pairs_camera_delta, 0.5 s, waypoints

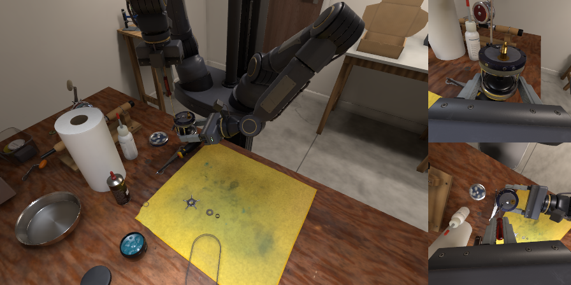R -131 -160 677, 8 74 67, 99 -1 -10, 11. L -88 -39 799, -91 7 42, 27 -66 70, 69. Base. Camera 594, 0 -73 -69

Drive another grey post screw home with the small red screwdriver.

R: position x=-3 y=+1 z=-2 rotation rx=-5.0 ry=-51.0 rz=-46.1 grip=-11 | L: position x=+0 y=+0 z=-1 rotation rx=+0.2 ry=-0.2 rz=+0.3 grip=-10 | base forward=+0 left=+0 turn_left=+0.0
